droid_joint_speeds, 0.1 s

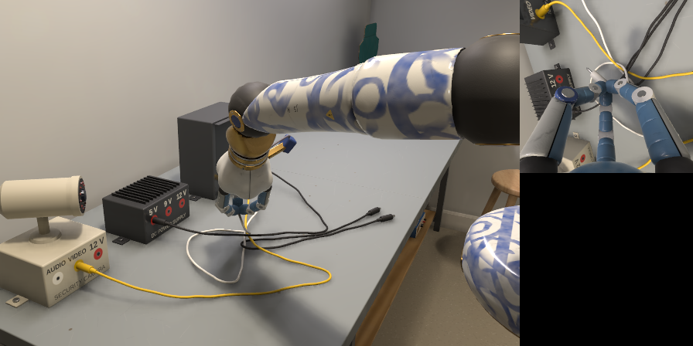R joints -70 77 -77 100 -119 -44 32, 595 82 80, 37 -43 -83, -53 63 -56, 0, tips 0 -7 145, 6 2 146, -6 2 146. Torso joints 538. Base. Camera 187 771 455, 44 -82 -36, -88 -47 1

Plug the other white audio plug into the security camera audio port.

[-0.12, -0.29, 0.29, 0.03, 0.19, 0.39, -0.79, 0.81, 0.000, 0.000, 0.000, 0.000, 0.000, 0.000, 0.000, 0.000, 0.000, 0.000, 0.000, 0.000, 0.00]
